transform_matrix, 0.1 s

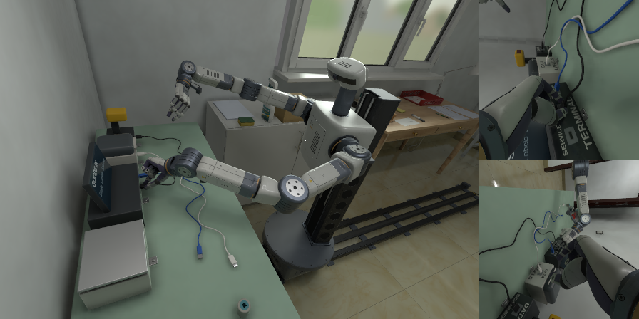R 765 -72 169, 61 36 -71, -50 86 0, 17, tips 15 24 124, 15 69 125, 7 43 74, -10 40 66, -21 40 59. L 828 230 54, 69 17 -70, -26 97 -1, 3, tips 18 -35 124, 18 -61 127, 7 -45 62, -10 -43 56, -22 -42 51. Base. Camera 649 878 638, -17 -80 -58, -99 13 11
right matrix: -0.613 -0.503 0.609 0.765 -0.356 0.864 0.356 -0.072 -0.705 0.002 -0.709 0.169; gripper: 0.017; thumb: 0.015 0.024 0.124; index: 0.015 0.069 0.125; middle: 0.007 0.043 0.074; ring: -0.010 0.040 0.066; little: -0.021 0.040 0.059
left matrix: -0.678 -0.258 0.688 0.828 -0.189 0.966 0.175 0.230 -0.710 -0.012 -0.704 0.054; gripper: 0.003; thumb: 0.018 -0.035 0.124; index: 0.018 -0.061 0.127; middle: 0.007 -0.045 0.062; ring: -0.010 -0.043 0.056; little: -0.022 -0.042 0.051
base: 0.000 0.000 0.000

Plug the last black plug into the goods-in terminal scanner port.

right matrix: -0.613 -0.503 0.609 0.765 -0.356 0.864 0.356 -0.072 -0.705 0.001 -0.709 0.169; index: 0.015 0.069 0.126; middle: 0.007 0.044 0.074
left matrix: -0.680 -0.258 0.686 0.827 -0.189 0.966 0.176 0.231 -0.709 -0.010 -0.706 0.054; gripper: 0.007; thumb: 0.017 -0.031 0.124; index: 0.015 -0.064 0.126; little: -0.021 -0.042 0.050
